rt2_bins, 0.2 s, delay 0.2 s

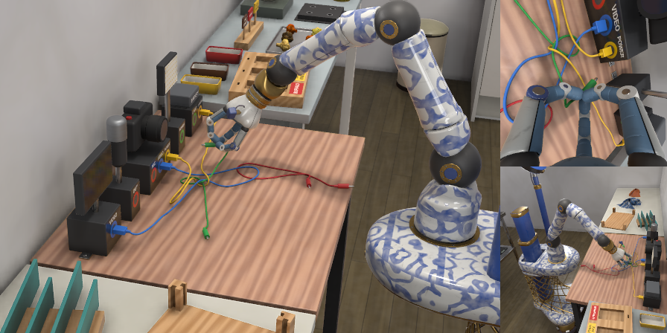R 630 -77 72, 59 18 -79, 61 -74 29, 1, tips 0 -9 132, 5 3 130, -8 6 133. Base. Camera 135 1695 989, 20 -86 -47, -97 -24 3

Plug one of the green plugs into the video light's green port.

0 144 105 125 128 127 104 255 128 130 127 126 127 126 130 127 126 128 128 128
